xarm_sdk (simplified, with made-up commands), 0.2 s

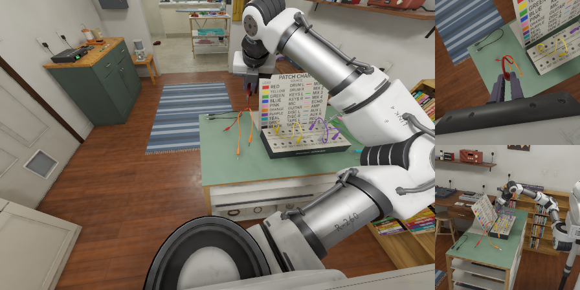R 719 -178 1113, 44 -14 -88, -29 -96 0, 13. Base. Camera 248 -10 1356, 66 -8 -75, -12 -99 0
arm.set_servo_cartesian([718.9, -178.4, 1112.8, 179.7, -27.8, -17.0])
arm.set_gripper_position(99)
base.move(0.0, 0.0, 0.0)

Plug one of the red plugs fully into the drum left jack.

arm.set_servo_cartesian([734.5, -175.4, 1168.7, 180.2, -37.8, -7.2])
arm.set_gripper_position(0)
